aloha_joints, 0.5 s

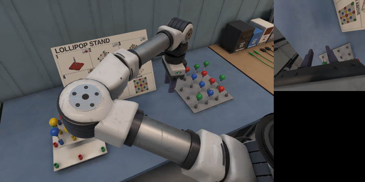R joints -44 104 81 123 74 91 -142, 609 -131 169, -1 1 -100, 88 -48 -1, 43. Torso joints 613. Base. Camera 299 259 636, 56 -42 -72, -61 -79 -2
[-0.760, 1.812, 1.420, 2.145, 1.284, 1.580, -2.473, 0.39, 0.613, 0.000, 0.000, 0.000]

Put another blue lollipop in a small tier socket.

[-0.343, 1.780, 1.530, 2.010, 1.363, 1.523, -2.444, 0.39, 0.613, 0.000, 0.000, 0.000]
